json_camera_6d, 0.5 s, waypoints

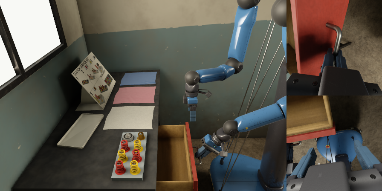R 273 104 1258, 10 87 48, 8 -48 87, 94. L 283 306 1137, -57 69 44, 82 53 23, 10. Base. Camera 1545, -9 -87 -48
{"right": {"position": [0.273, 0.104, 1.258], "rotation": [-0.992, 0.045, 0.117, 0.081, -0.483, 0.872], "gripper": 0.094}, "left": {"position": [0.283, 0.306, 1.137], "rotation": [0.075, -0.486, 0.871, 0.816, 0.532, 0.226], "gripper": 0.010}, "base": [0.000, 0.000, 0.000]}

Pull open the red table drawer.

{"right": {"position": [0.274, 0.104, 1.258], "rotation": [-0.992, 0.044, 0.117, 0.081, -0.483, 0.872], "gripper": 0.094}, "left": {"position": [0.301, 0.307, 1.136], "rotation": [0.080, -0.483, 0.872, 0.821, 0.528, 0.217], "gripper": 0.000}, "base": [0.000, 0.000, 0.000]}
